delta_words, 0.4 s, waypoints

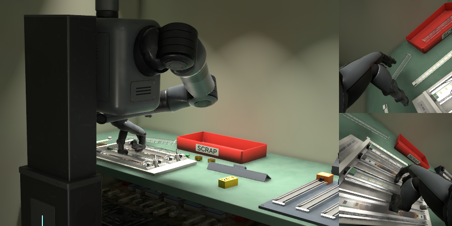R -123 441 1739, 1 100 -3, 84 0 55, 20, tips 17 21 107, 26 72 110, 6 43 74, -13 40 66. L -124 345 1994, 1 100 0, -73 1 -68, 96, tips 17 13 122, 29 -106 123, 6 -107 125, -18 -107 121. Base. Camera 1331, 0 16 99, 100 -2 0

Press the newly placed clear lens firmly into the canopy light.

R right 1 down 7 near 1 tipright 1 close 19t501505500i500492499m500500500r500500500 L away 1 tipaway 0t500500500m500500500 B500500500
